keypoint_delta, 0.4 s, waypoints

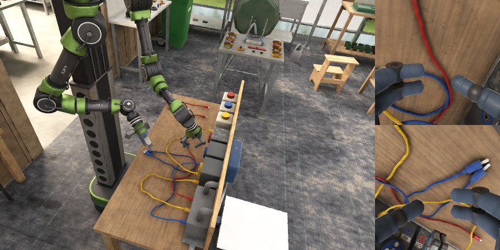R -128 956 876, 35 93 -9, -48 26 84, 30, tips 0 -24 130, 12 23 131, -12 23 131. L 105 1023 950, 0 100 -3, 100 0 -10, 31, tips 0 25 129, 12 -23 130, -12 -23 130. Base. Camera 1895, 5 67 74, 100 -8 0

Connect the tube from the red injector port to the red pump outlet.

R548501538501505525493500510t500501500i500500500m500500500 L419483630561473462556495432t500500500i500500500m500500500 B500500500
